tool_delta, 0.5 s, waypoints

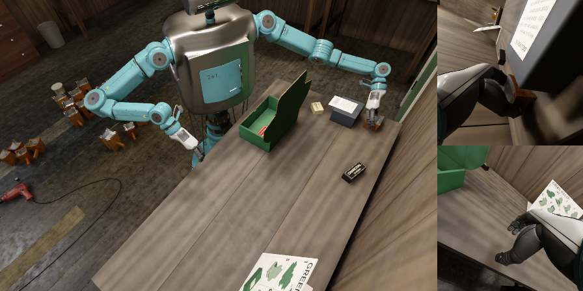R -175 871 649, 8 100 4, 74 -3 -68, 62, tips 15 8 124, 21 85 125, 4 85 125. L 650 963 857, 28 90 -34, 59 13 80, 62, tips 16 -12 125, 21 -86 126, 4 -91 125. Base. Camera 1804, -7 79 61, 100 9 0

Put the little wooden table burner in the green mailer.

R500500500500500500501t500500500i500500500m500500500 L499511459500500500481t500489499i500508500m500508500 B500500500
